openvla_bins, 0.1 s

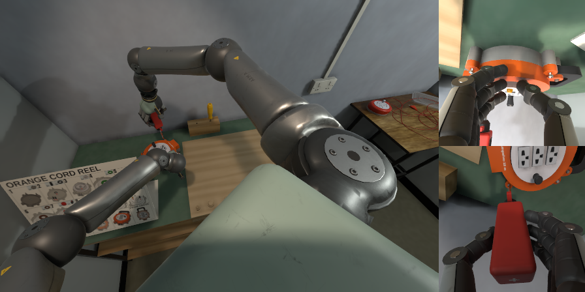R -315 -137 779, -21 42 88, -73 53 -43, 35, tips 0 -27 144, 23 26 146, 0 26 146, -23 23 146. L -263 71 793, -44 4 90, -76 51 -40, 13, tips 0 16 145, 23 -15 147, 0 -15 147, -23 -15 147. Base. Head -46 52. Camera 1540, 0 -62 -78

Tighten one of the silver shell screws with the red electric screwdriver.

128 128 128 128 128 128 42 128 128 128 128 128 128 128 128 128 128 128 128 128 128 128 128 128 128 36 128 128 128 128 128 128 128 128 128 128 128 128 128 128 128 128 128
